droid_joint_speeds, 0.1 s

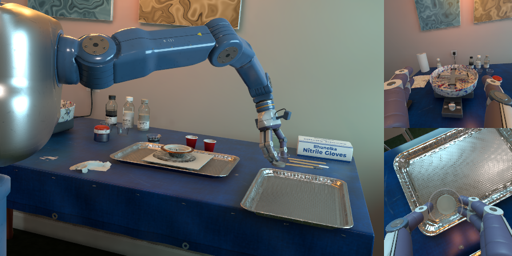R joints 136 68 56 109 72 23, 355 -772 91, -31 -27 -91, -66 75 1, 45, tips 0 -36 146, 12 27 147, -12 25 146. L joints 149 32 130 -35 60 66, 625 230 288, 95 -30 -7, -31 -94 -16, 126, tips 0 75 145, 12 -74 147, -12 -74 147. Torso joints 650. Camera -878 -318 414, 97 -14 -20, -12 -99 8

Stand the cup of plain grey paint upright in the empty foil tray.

[-0.79, -0.14, -0.53, 0.75, -0.28, -0.41, 0.76, 0.000, 0.000, 0.000, 0.000, 0.000, 0.000, 0.000, 0.000, 0.000, -0.01, 0.00, -0.01, 0.00, 0.00, 0.00, 0.00, 0.000, 0.000, 0.000, 0.000, 0.000, 0.000, 0.000, 0.000, 0.000, 0.000]
